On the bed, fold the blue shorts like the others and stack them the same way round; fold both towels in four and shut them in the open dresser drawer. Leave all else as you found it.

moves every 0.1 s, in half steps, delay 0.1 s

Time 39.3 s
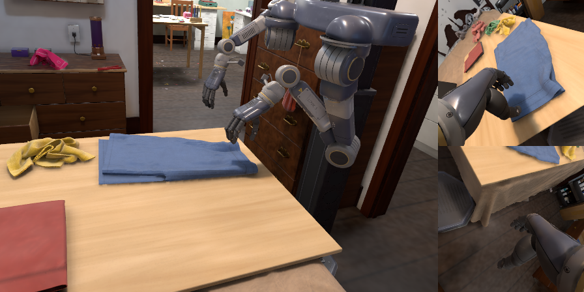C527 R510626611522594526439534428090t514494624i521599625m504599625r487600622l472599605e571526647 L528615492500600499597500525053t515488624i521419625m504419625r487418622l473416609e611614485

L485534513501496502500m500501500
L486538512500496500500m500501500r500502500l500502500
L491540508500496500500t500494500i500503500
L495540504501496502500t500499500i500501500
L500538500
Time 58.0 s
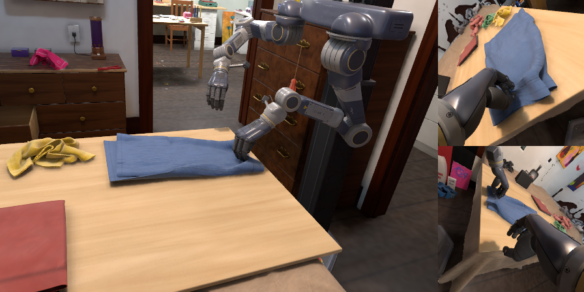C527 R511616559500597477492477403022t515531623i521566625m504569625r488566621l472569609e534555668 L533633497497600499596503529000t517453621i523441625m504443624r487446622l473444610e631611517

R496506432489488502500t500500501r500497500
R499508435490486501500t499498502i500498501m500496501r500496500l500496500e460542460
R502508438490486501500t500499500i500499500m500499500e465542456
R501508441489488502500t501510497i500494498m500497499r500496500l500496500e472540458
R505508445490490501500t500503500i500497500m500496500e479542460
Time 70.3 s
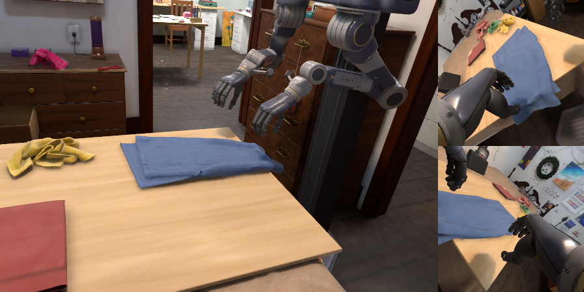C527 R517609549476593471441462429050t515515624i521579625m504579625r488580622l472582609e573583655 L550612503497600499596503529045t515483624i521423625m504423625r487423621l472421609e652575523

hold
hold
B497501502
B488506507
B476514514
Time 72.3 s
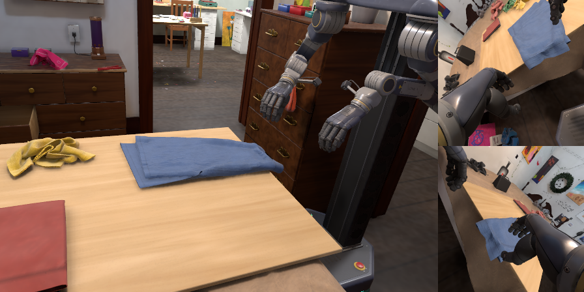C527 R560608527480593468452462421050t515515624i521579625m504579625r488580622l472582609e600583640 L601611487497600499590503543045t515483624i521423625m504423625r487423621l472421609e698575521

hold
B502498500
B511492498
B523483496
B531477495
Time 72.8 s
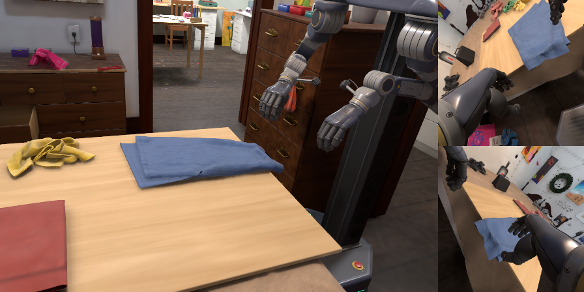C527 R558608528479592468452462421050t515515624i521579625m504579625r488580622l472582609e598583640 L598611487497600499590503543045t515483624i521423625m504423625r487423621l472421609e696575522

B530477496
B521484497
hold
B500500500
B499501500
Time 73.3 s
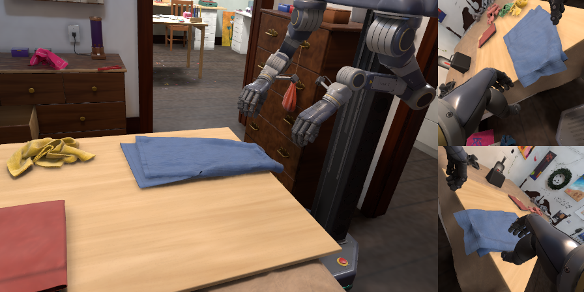C527 R543609533480593468451462421050t515515624i521579625m504579625r488580622l472582609e584583645 L582611492498600499591502542045t515483624i521423625m504423625r487423621l472421609e682574525

B501500500
B503498500
B504497500
B505496499
B505496499
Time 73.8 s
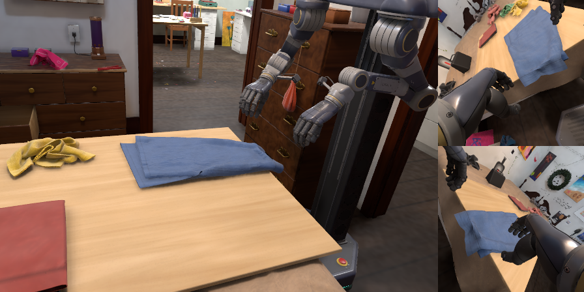C527 R541609533480593468451462421050t515515624i521579625m504579625r488580622l472582609e582583645 L580611492498600499591503542045t515483624i521423625m504423625r487423621l472421609e679575525

B505496499
B506496499
B507495499
B507495499
B507495499
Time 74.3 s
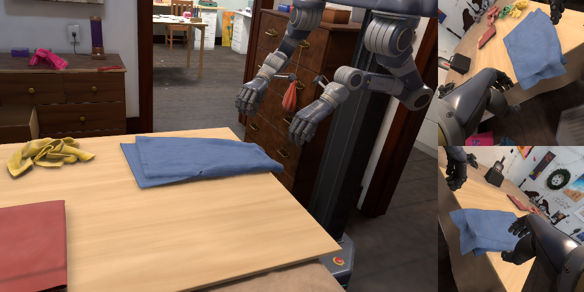C527 R537609535480593468451462422050t515515624i521579625m504579625r488580622l472582609e579583647 L576611494498600499591503541045t515483624i521423625m504423625r487423621l472421609e675575526

B507494499
B508494499
B508494499
B508494499
B508494498
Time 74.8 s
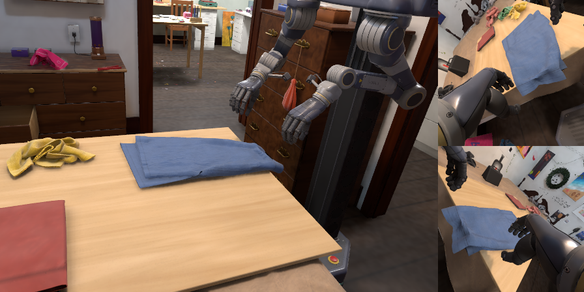C527 R532609536480593468451462422050t515515624i521579625m504579625r488580622l472582609e574583649 L571611495498600499591503541045t515483624i521423625m504423625r487423621l472421609e670575528

B509494498
B509493499
B508493499
B508494499
B508494499
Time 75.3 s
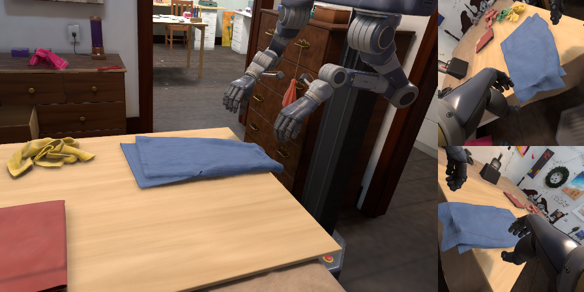C527 R526609539479593468450462422050t515515624i521579625m504579625r488580622l472582609e569583650 L565611498498600499591503541045t515483624i521423625m504423625r487423621l472421609e664575529

B508494499
B507495499
B507495499
B507495499
B506496499
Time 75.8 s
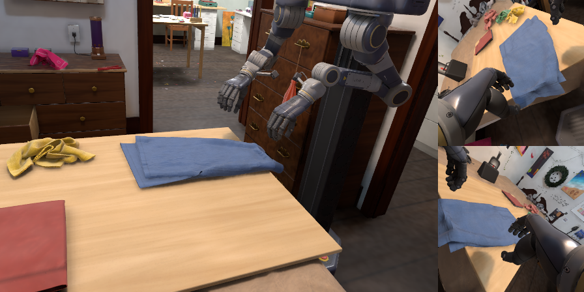C527 R521608540479593468450462422050t515515624i521579625m504579625r488580622l472582609e564583652 L560611499498600499591503540045t515483624i521423625m504423625r487423621l472421609e659575530

B505496499
B505496499
B505497499
B504498499
B503498500
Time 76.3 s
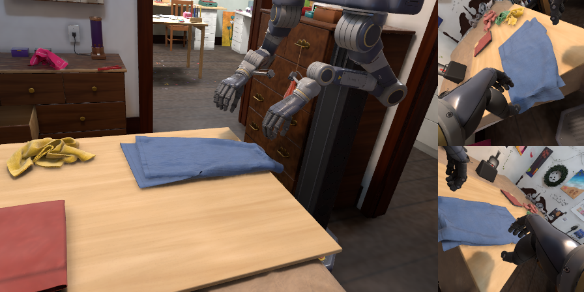C527 R518608542479593468450462422050t515515624i521579625m504579625r488580622l472582609e562583653 L557611500498600499592503540045t515483624i521423625m504423625r487423621l472421609e656575531

B502498500
hold
hold
hold
hold
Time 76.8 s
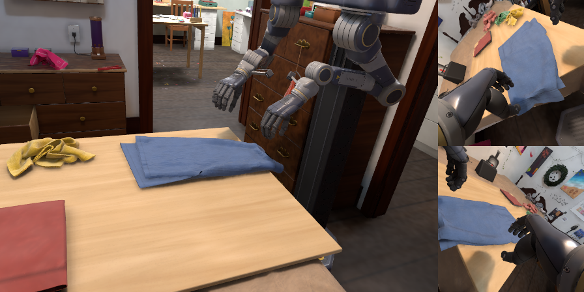C527 R517608542479593468449462422050t515515624i521579625m504579625r488580622l472582609e561583653 L556611500498600499592503540045t515483624i521423625m504423625r487423621l472421609e655575531

hold
hold
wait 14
R499500498
R487500498502502499500e480502496
R476500494503504497500i500499500m500499500r500499500l500499500e464502492
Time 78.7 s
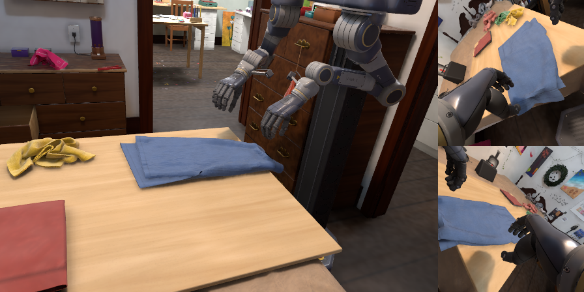C527 R516609542479593469449463423050t515515624i521579625m504579625r488580622l472582609e559583653 L556611500498600499592503540045t515483624i521423625m504423625r487423621l472421609e655575531

R467500492505506496500e454502487
R458500491505508496500t500501500m500500501e452504481
R451500489505510496500m500499500e460510472
R447500488505510496500
R446502486506510495500i500499500
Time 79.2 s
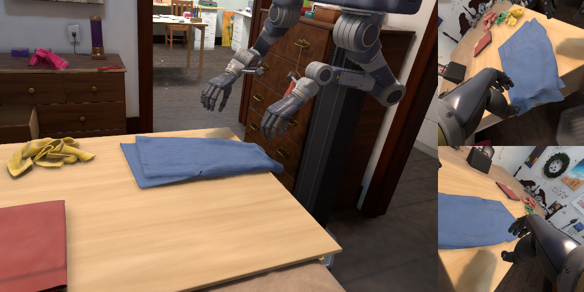C527 R504609539481595475442468425048t515515624i521578625m504578625r488579622l472581609e547585646 L556611500498600499592503540045t515483624i521423625m504423625r487423621l472421609e655575531

R442504484508512493500r500499500l501499500
R437504483508514493500t501505500i500497500m500499500
R435506483508514493500t500501500i500499500m500500501r500498500l500498500
R433508481508514493500t500505500i500497500m500498500
R434508478509514495500t500501500i500499500m500499500e441488459
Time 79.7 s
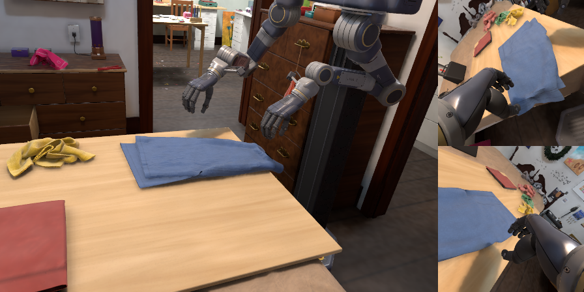C527 R488611535486598483432478430044t515518624i521576625m504578626r488578622l472579609e539589635 L556611500498600499592503540045t515483624i521423625m504423625r487423621l472421609e655575531

R435510477509514495500t500499500e436480460
R435510477508514493500t500499500m500499500r500499500l500499500e439476460
R437510476508514493500e442474458
R440512473506514495500e448472455
R444514472505510496500
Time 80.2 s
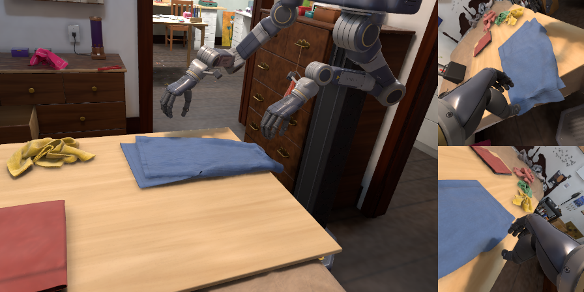C527 R470614529491599493422489439043t515518624i521575625m504576625r488576622l472578609e522583623 L556612500498600499592503540045t515483624i521423625m504423625r487423621l472421609e655575531

R445518473505506496500
R449524475505504496500
R453528477503504495500
R458528479502504496500
R462528480503504497500
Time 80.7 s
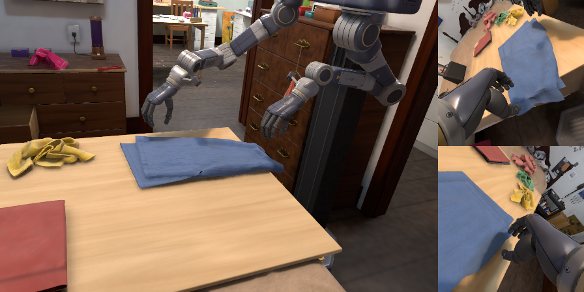C527 R455621522497600498418496443042t515518624i521575625m504576625r488576622l472578609e512576611 L556611500498600499592503540045t515483624i521423625m504423625r487423621l472421609e655574531

R467528483503504497500
R471524485502504499500
R475522487502502499500
R480516489502502499500
R490508495
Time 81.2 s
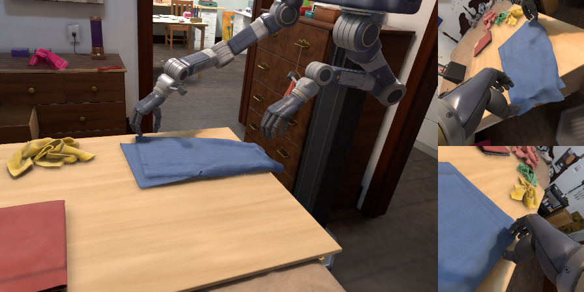C527 R446629517500600500416500445042t515518624i521575625m504576625r488576622l472578609e508572599 L556611500498600499592503540045t515483624i521423625m504423625r487423621l472421609e655574531

hold
hold
R503498500
R503500500
R501504502
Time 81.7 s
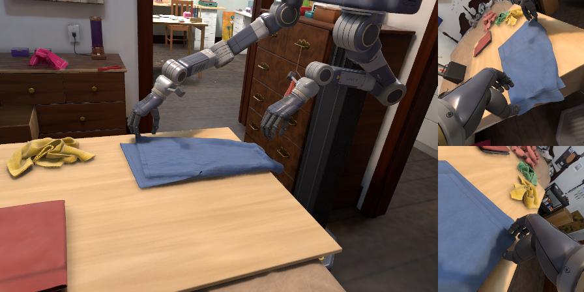C527 R446629517500600500416500446042t515518624i521575625m504576625r488576622l472578609e508572599 L556611500498600499592503540045t515483624i521423625m504423625r487423621l472421609e655574531

R501510502
R501514502
R501516502
R501514504
R501512504
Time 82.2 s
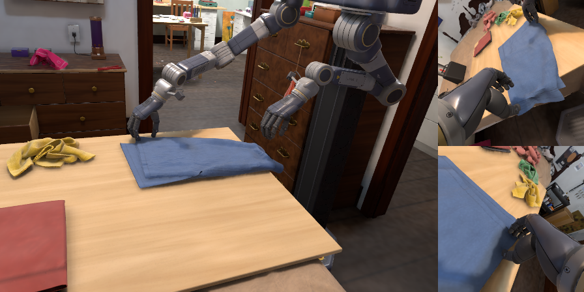C527 R446633517500600500416500445042t515518624i521575625m504576625r488576622l472578609e509573599 L556611500498600499592503540045t515483624i521423625m504423625r487423621l472421609e655574531

hold
hold
hold
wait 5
R501504502498500501500
R501508502497500503500
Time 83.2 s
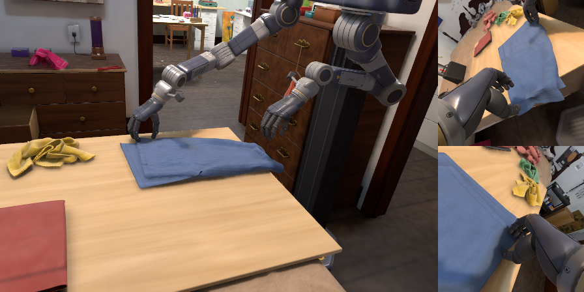C527 R446634518500600500416500445042t515518624i521575625m504576625r488576622l472578609e509573599 L556611500498600499592503540045t515483624i521423625m504423625r487423621l472421609e655574531

R501510502498500504500
R503510500
hold
hold
hold
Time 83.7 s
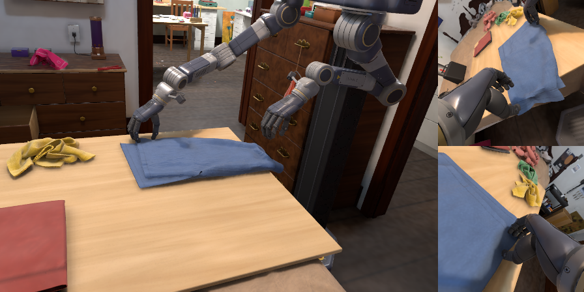C527 R445635517497600499416497446042t515517624i521574625m504575625r488576622l472578609e510574599 L556611500497600499592503540045t515483624i521423625m504423625r487423621l472421609e655574531

R503508503t500505500i500499500m500499500r500493500l500493500
Rt501512498i500495499m500497499
Rt502520496i500490499m500495499
R504508502t502519496m500494499r500498500l501498500
R505506503t501516496i500489498m500494499r500497500l501497500
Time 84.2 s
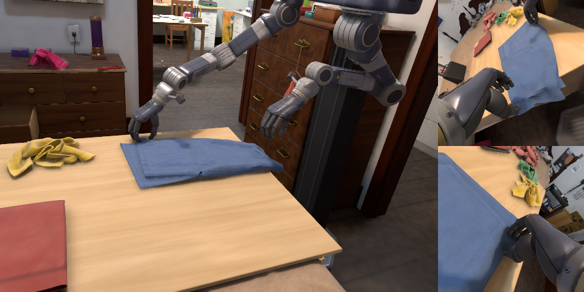C527 R445635517497600498416497446021t516534622i521569625m504571624r488569622l472571609e510574599 L556612500498600499592503540045t515483624i521423625m504423625r487423621l472421609e655574531

Rt500505499i500492499m500495500r500496500l500496500
R508508503t499499501i500495499r500495500l500495500
Rt499495502i500498500r500495500l500495500
R508508503t499494502i500499500m500499500r500496500l500496500
Rt499494502i500500501
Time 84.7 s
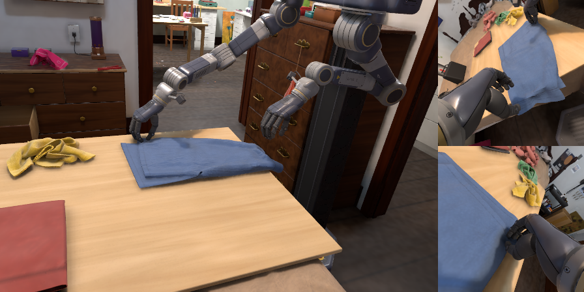C527 R445635518497600498416496446014t516536622i521564624m504566624r488562622l472564609e510575599 L556611500498600499592503540045t515483624i521423625m504423625r487423621l472421609e655574531

R505510503t500494502i500500501
Rm500500501r500499500l500499500
Rt500495501i500501500l501500500
Rt500495501i500502500m500501500r500503500l500503500
R507510505m500500501r500505500l500505500
Rt499495502m500500501
R508510503t500499501m500499500r500498500l500498500
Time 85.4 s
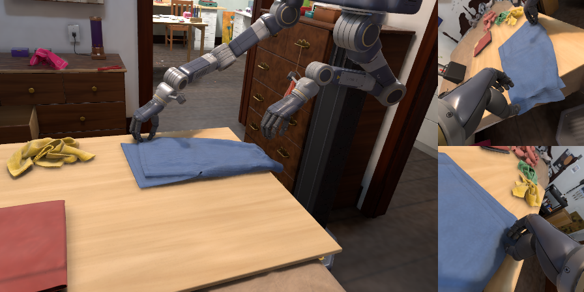C527 R446635518497600498416496445018t516533623i521565625m504566625r488564622l472566609e510575600 L556611500498600499592503540045t515483624i521423625m504423625r487423621l472421609e655574531

Rt501510498i500495499m500497499l500496500
R507510505t502518494i500490498m500494498r500496500l500496500
hold
Rt502516493i500489497m500493498r500498500l500498500
R507508505t501510496r500498500l500498500
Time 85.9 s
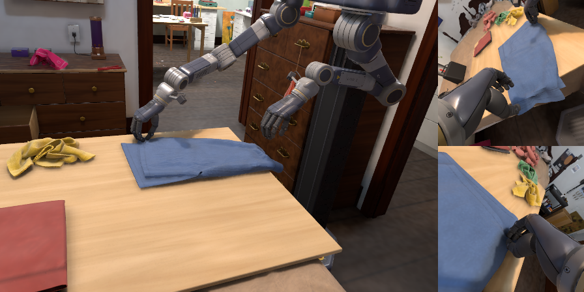C527 R446635518497600498416496445001t516545620i521560624m504562624r488561622l472563609e510575600 L556611500498600499592503540045t515483624i521423625m504423625r487423621l472421609e655574531

Rt502515493i499488496m500494498r500498500l500498500
R508510503r500498500l500498500
Rt502519490i499484494m501492497r500498500l500498500
R507508505r500498500
R508508506t503520489i500483494r500498500l500499500
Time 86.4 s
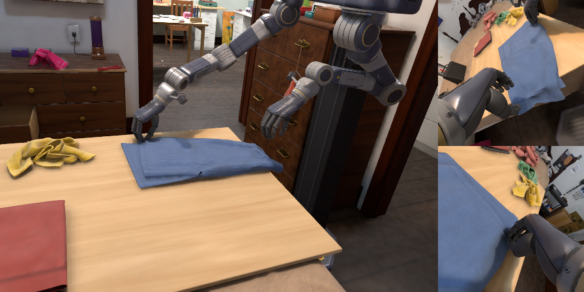C527 R446635518497600498416496445000t516546620i520561624m504561624r488558622l472560609e511575600 L556611500498600499592503540045t515483624i521423625m504423625r487423621l472421609e655574531

Ri500482494m500491497l500499500
Rt503521489
Ri498482493m500491497r500499500l500499500
Rt502522488i498481493m500490497r500498500l501498500
hold
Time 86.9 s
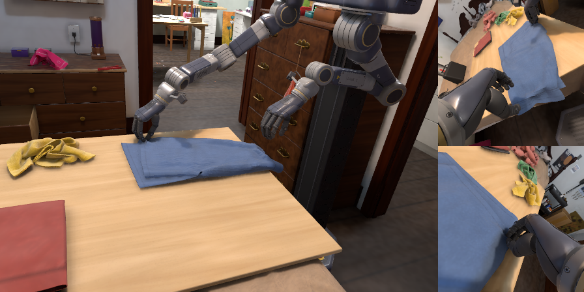C527 R447635518497600498416496446000t517546620i521561625m504560625r488556622l472558609e511575601 L556611500498600499592503540045t515483624i521423625m504423625r487423621l472421609e655574531

Rt503523488m501490496
Rt503524487i498480492m501490496r500499500l500499500
Ri498480492r500498500l500499500
hold
Rl500499500
hold
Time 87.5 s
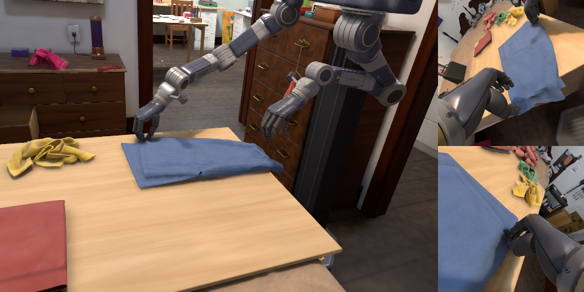C527 R447635518497600498416496445000t516546621i519560625m504559625r488553622l473555609e511575601 L556611500498600499592503540045t515483624i521423625m504423625r487423621l472421609e655574531

Rm501489496
R504506505
R504500505
R504494502500498500500t503525486
R503486500i501480492
R500482497500498500500
R498480494498496501500i499480492l500499500
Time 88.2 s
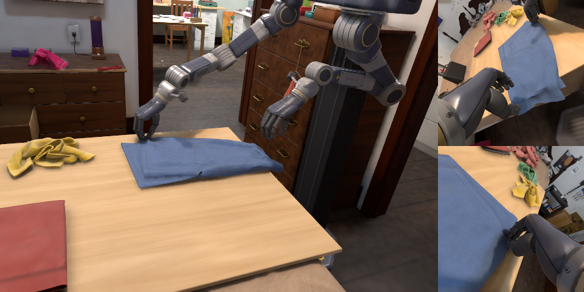C527 R447633518497600498417496444000t518546621i523559625m504559626r488553622l473555609e510575601 L556611500498600499592503540045t515483624i521423625m504423625r487423621l472421609e655574531

R495484491497496503500m501489495r500499500
R492488491495496504500
R494492490495494507500t503525486i501479491
R491494487494494508500m500490495
R490496485494494508500
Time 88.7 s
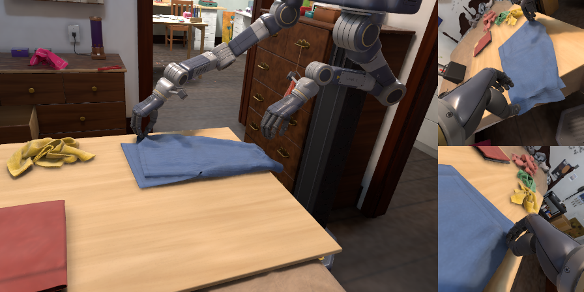C527 R444630515492600494420490441000t518548620i524559626m505555624r488552622l472554609e510574601 L556611500498600499592503540045t515483624i521423625m504423625r487423621l472421609e655574531

R490496485494496508500
R488496486495496507500t502521488i495481492r500499500l500499500
R490498488497496505500m501493497
R493498492
R500498497498500501500i494480492
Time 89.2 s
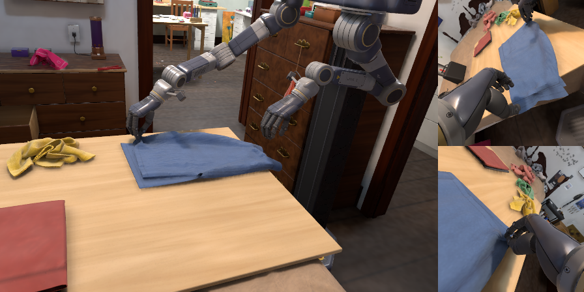C527 R441629511488599490423484438000t518551620i526558626m504554624r488551622l472553609e510574599 L556611500498600499592503540045t515483624i521423625m504423625r487423621l472421609e655574531

R500498500t501522487l500499500
Ri495480491m500492496r500499500
Ri497479490
hold
hold
R499498496497498503500
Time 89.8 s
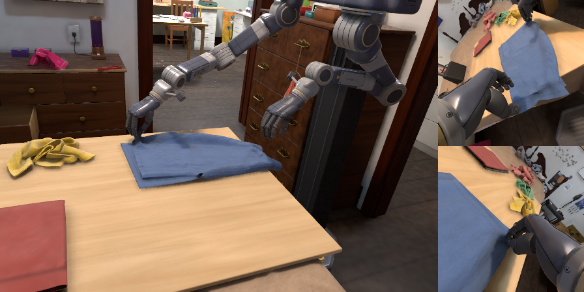C527 R441629511487599490423484438000t516551620i522558626m504553624r488550622l472552609e510574599 L556611500498600499592503540045t515483624i521423625m504423625r487423621l472421609e655574531

R496500493497498505500
R493502492497500505500
R493500492497498505500
R496500493495498507500
R496502493494498505500
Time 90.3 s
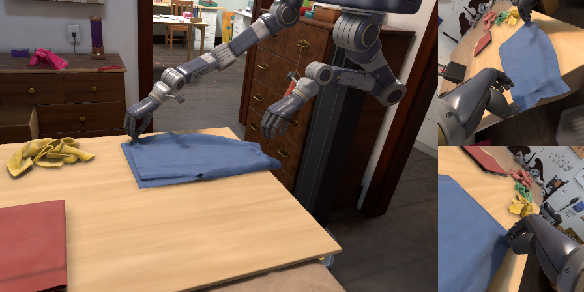C527 R439630509483598486425478438000t516551620i522558626m504553624r488550622l472552609e510574598 L556611500498600499592503540045t515483624i521423625m504423625r487423621l472421609e655574531

R498504494494498505500
R498502494495498507500
R496506495
R496508495
R497508497
